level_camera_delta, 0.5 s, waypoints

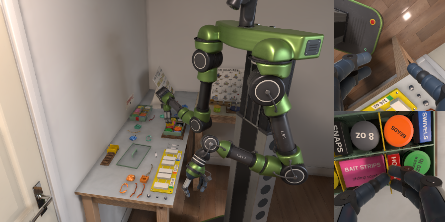R 11 820 1581, 11 99 -12, -24 -9 -97, 0, tips 0 -8 144, 12 6 146, -12 7 146. L 116 796 863, 0 100 0, -83 0 -56, 52, tips 0 35 145, 12 -34 147, -12 -34 147. Base. Camera 893, 0 42 91, 100 1 0

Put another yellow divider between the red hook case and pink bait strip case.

R503509500501500509500t500511495i500491496m500492496 L499500500500500500501t500500500i500500500m500500500 B500500500
